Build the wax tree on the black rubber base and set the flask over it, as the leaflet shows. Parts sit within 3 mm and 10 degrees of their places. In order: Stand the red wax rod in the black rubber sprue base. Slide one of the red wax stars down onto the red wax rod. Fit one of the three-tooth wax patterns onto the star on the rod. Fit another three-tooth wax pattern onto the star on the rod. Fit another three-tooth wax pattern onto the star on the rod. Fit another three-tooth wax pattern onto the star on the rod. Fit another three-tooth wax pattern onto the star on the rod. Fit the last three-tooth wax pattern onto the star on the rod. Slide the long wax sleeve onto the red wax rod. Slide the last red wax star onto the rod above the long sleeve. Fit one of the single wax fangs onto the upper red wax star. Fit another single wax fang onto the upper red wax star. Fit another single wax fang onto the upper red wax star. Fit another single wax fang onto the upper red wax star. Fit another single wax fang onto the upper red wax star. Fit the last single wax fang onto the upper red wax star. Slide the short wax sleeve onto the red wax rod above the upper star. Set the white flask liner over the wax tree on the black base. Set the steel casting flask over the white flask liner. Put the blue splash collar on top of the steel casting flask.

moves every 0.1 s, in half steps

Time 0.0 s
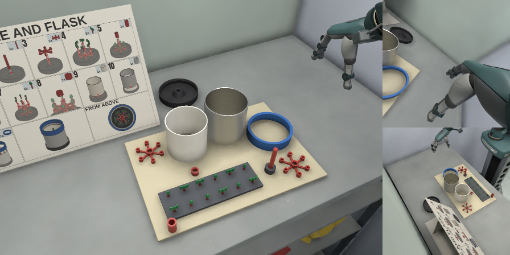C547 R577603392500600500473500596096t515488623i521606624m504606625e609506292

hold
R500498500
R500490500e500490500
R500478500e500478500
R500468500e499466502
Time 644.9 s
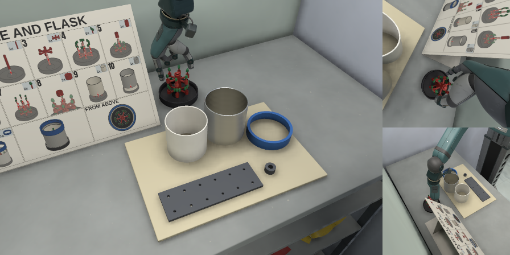C547 R491619415545587518411545508038t515520625i522606624m506541564e547520350

R512500492
R509498495
R507500498
R505500504
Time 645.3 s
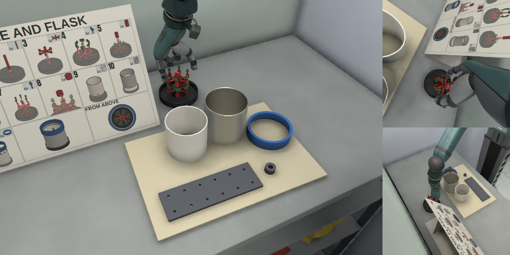C547 R492619414545587518411545508038t515520625i522606624m506541564e547517349

hold
hold
R502500501
hold
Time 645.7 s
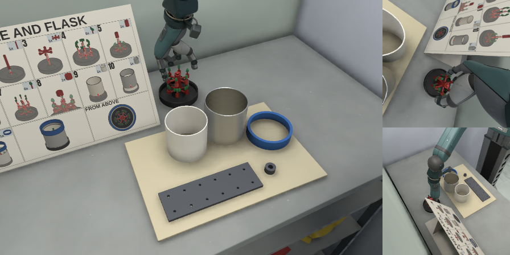C547 R493619415545587518411545508038t515520625i522606624m506541564e547517350

R502500501
R502500501
hold
R503500500
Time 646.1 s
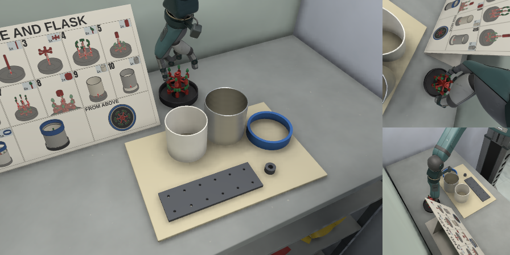C547 R493619415546587518411545508038t515520625i522606624m506541564e548517350

hold
hold
R503498500500502500500
hold
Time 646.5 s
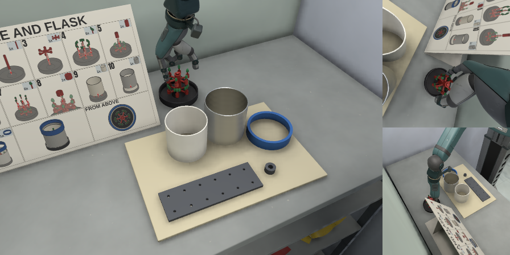C547 R494619415546587517411545509038t515520625i522606624m506541564e548517350

R503500500
R503500500
hold
R502500501
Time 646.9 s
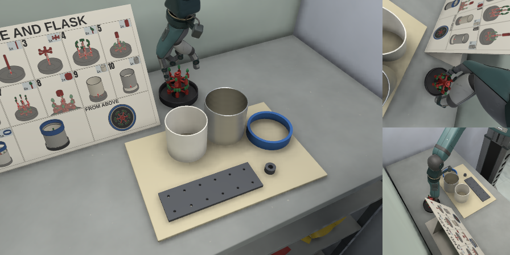C547 R494619415546587517411545509038t515520625i522606624m506541564e548516350

R503500500
R503500500
R503500500
R504500501
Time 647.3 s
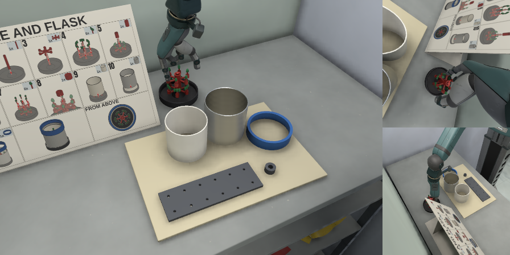C547 R494619415546587517411545509038t515520625i522606624m506541564e548516350

hold
R502500501
hold
hold
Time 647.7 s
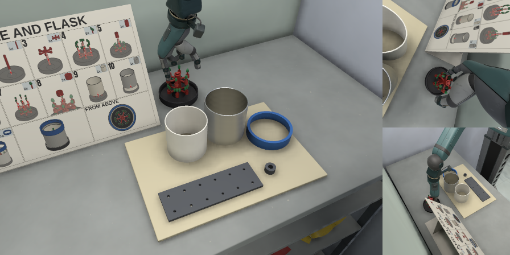C547 R495619415546587517411545509038t515520625i522606624m506541564e548516350

R501500498
R503500497
R503500497
R501500496
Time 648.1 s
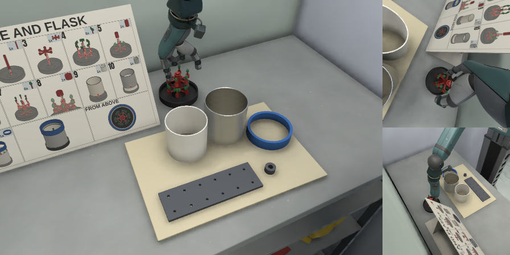C547 R495619414546587517411545509038t515520625i522606624m506541564e548515350

R498498496
R494498495
R491498495500498500500
R490500497
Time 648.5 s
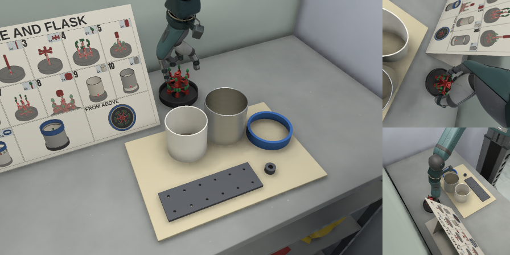C547 R494619414546587517411545508038t515520625i522606624m506541564e548515349

R486500501
R485500506
R486498507500498500500
R488498505
